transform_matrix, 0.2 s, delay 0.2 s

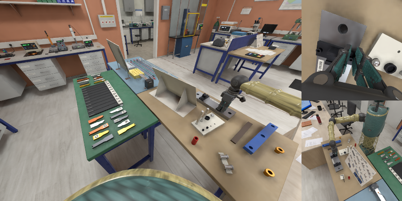R 823 -318 60, -1 0 -100, -81 59 1, 15. Base. Camera 129 26 613, 72 24 -65, 32 -95 0
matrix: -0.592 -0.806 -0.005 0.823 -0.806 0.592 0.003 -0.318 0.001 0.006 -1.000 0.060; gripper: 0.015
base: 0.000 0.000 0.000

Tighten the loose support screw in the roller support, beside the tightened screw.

matrix: -0.505 -0.863 -0.003 0.829 -0.863 0.505 0.000 -0.309 0.001 0.002 -1.000 0.061; gripper: 0.014
